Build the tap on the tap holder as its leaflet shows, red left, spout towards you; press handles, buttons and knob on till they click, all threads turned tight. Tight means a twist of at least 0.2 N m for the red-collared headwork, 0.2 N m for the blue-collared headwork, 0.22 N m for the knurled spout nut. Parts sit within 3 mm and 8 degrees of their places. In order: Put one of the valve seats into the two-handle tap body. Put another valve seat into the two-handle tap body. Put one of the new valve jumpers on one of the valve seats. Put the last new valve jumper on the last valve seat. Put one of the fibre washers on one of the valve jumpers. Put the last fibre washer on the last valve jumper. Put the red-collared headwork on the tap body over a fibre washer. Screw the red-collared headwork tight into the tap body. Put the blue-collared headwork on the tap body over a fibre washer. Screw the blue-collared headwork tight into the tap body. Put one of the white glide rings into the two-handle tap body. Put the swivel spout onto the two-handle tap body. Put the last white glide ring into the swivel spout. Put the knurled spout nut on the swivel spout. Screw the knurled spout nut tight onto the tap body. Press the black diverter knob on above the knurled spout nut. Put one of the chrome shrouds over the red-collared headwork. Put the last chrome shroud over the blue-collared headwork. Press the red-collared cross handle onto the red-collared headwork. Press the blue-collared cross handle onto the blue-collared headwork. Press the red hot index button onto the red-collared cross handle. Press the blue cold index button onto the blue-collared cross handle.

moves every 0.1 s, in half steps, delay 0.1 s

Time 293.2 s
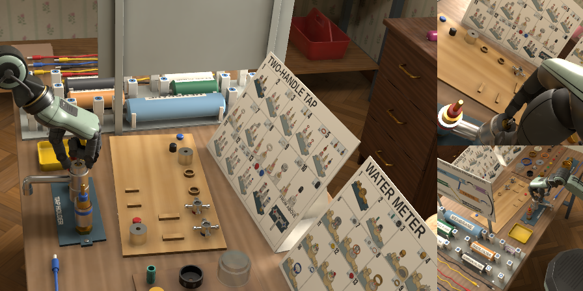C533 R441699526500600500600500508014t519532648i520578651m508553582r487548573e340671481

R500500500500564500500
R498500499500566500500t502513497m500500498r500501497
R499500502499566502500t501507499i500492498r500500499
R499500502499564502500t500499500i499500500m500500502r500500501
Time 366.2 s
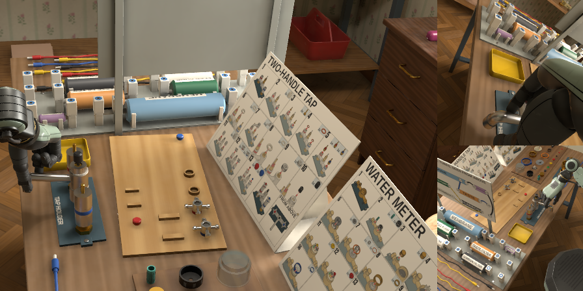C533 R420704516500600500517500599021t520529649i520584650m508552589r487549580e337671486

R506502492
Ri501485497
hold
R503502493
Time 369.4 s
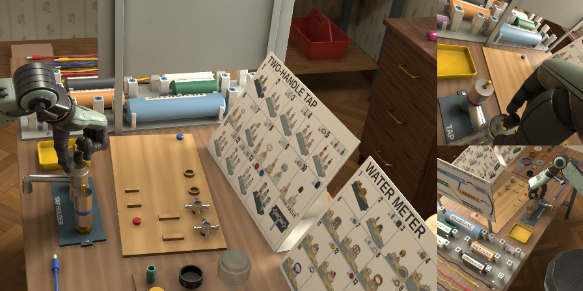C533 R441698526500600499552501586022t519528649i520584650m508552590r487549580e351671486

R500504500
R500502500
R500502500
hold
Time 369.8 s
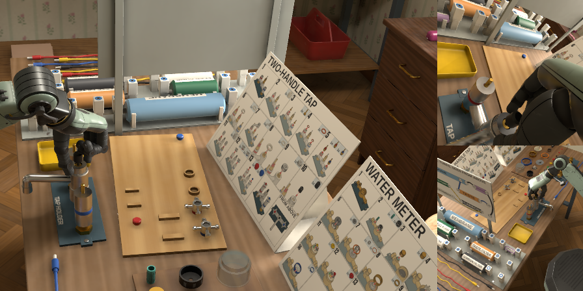C533 R441699526500600499552501586022t519528649i520584650m508552590r487549580e350671486

hold
Rt500502500
Rt500506500i500496500
Rt500506500
R500498500502500501500t500506500i500496500
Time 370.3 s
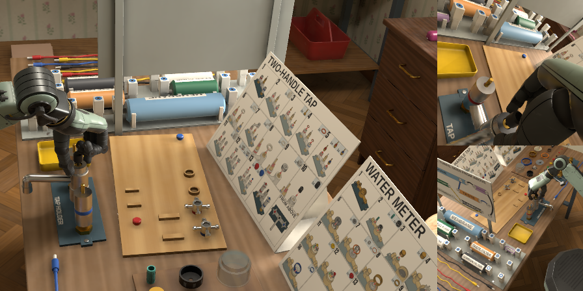C533 R441700526500600499552501586018t519531649i520583650m508552589r487549580e350671486

Rt500500499i501495500
R500500500500502500500t500500499
R499500502501510498500t500502499i500499500
R499500502500518500500t501515497i501490497m500500498r500500499
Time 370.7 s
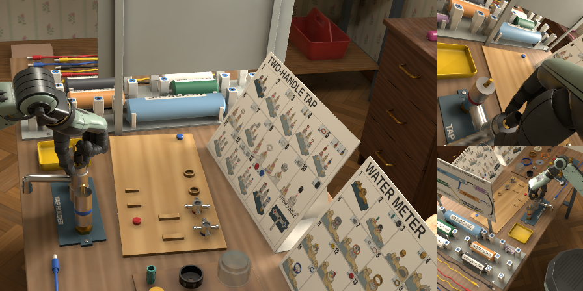C533 R441699526500600500553500585016t519531649i521579650m508552589r487549580e350671486

R497500501500524500500t503527493i503478493m500500496r500500496
R499500502500526500500t505535488i505470488
R499500502500526500500m500500496r500500496
R501500503499528497500m500500496r500500497
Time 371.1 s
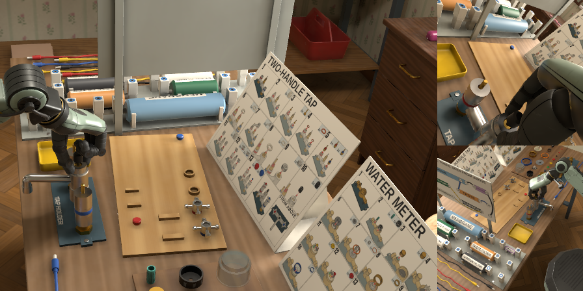C533 R441700526499600500568500574012t516534648i521578649m508552586r487549576e346671486

R502498501499526497500t510534488i505471489m500500496r500500497
R500498500500522500500m500500496r500500497
R503498499500514500500t513534488m500500496r500501497
hold
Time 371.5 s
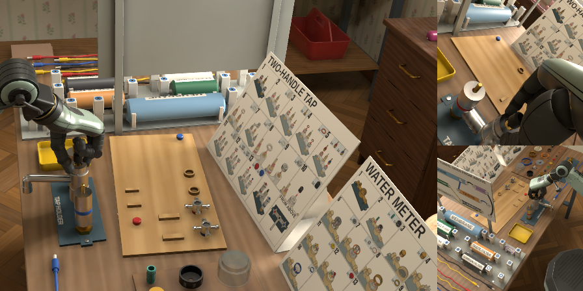C533 R441700527500600500579500561012t511534648i521577649m508553581r487549572e342671484

Rt516534488m500500497r500501497
hold
R503498499501504498500t517534488i505472490m500501497r500501497
R503498499501512498500
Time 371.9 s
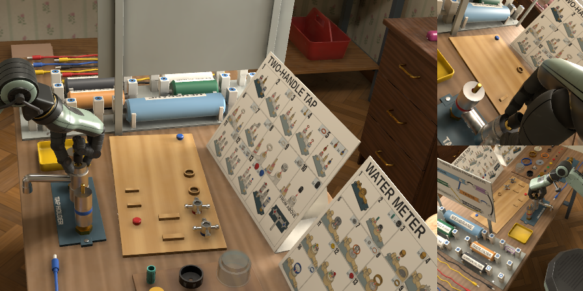C533 R441700527500600500580500560012t512534648i521577649m508553577r487550569e341671484

R503498499500520500500
R502500501500522500500t517534488r500501499
R499500502500520500500
Rt520535488
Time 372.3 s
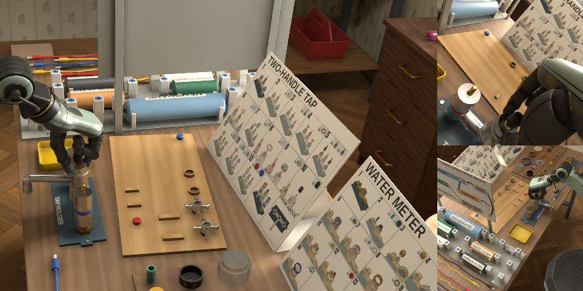C533 R441699527500600500587500549012t511534648i524576650m508554576r487552567e340671483

R500498500500506500500
Rt523535487
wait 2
Rt524535487
Rt513518496i500485495
Rt499500500i500499500
Rt500499500i500501500
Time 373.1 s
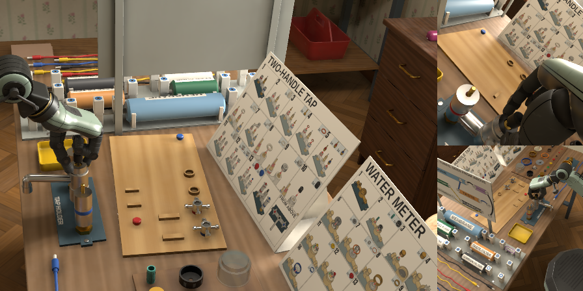C533 R441699526500600500588500548012t511534648i524577650m508554576r487552567e340671483

hold
Rt502500500i500501500
Rt502500500i500501500
Rt502496500i499505500m500500501r500500501
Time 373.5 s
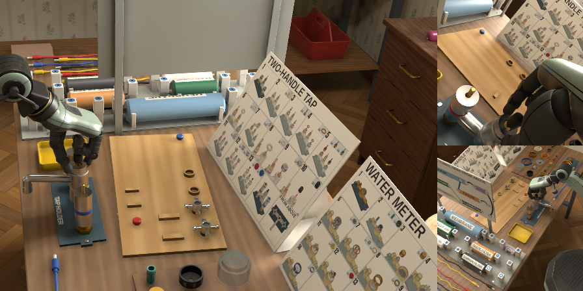C533 R441699527500600500588500547016t510531648i524579650m508554576r487552567e340671483

Rt507491500i498510500m500499506r500498506
Rt509491500i496510499m500499507
Rt507496501i497504500m500500507r500499506
Rt503501501i497499500m500500507r500499507
